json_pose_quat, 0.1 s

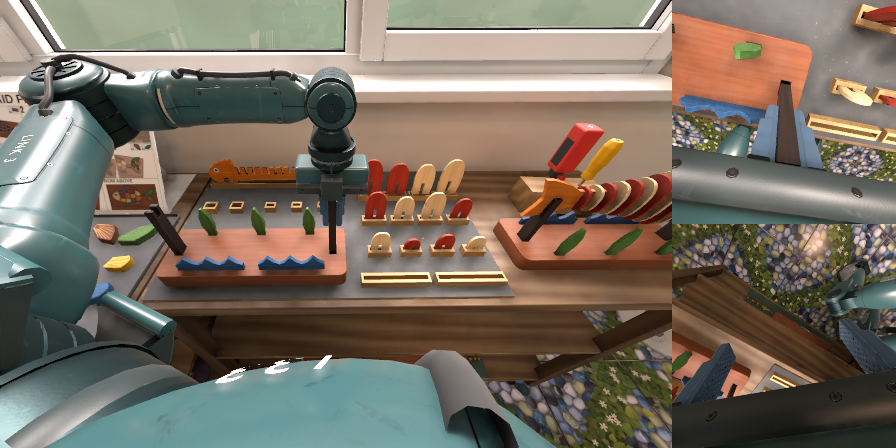R 312 -380 985, 1 0 -100, -94 35 -1, 110. L 410 163 858, 0 0 -100, 38 -93 -1, 14. Base. Head 22 45. Camera 105 31 1174, 65 27 -71, 38 -93 0
{"right": {"position": [0.312, -0.380, 0.985], "rotation": [0.002, -0.571, 0.821, -0.002], "gripper": 0.110}, "left": {"position": [0.410, 0.163, 0.858], "rotation": [0.002, -0.981, -0.192, 0.002], "gripper": 0.014}, "base": [0.000, 0.000, 0.000], "head": [0.389, 0.784]}

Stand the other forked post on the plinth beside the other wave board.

{"left": {"position": [0.409, 0.162, 0.854], "rotation": [0.001, -0.980, -0.197, 0.002], "gripper": 0.000}}
